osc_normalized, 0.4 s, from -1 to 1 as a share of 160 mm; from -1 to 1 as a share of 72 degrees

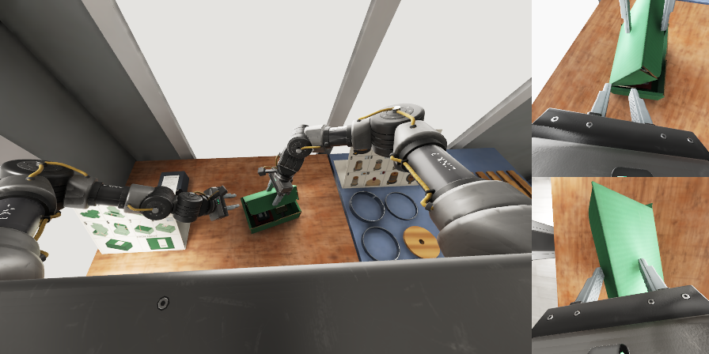R 459 -46 176, -18 30 -94, 95 29 -9, 62. L 436 110 187, 41 -55 -73, -91 -27 -31, 32. Base. Camera 119 -3 849, 54 -3 -84, -5 -100 0

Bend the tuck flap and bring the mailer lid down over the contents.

[-0.043, -0.012, -0.050, 0.018, -0.061, 0.000, -0.04, 0.000, 0.000, 0.000, 0.000, 0.000, 0.000, 0.41, 0.000, 0.000, 0.000]
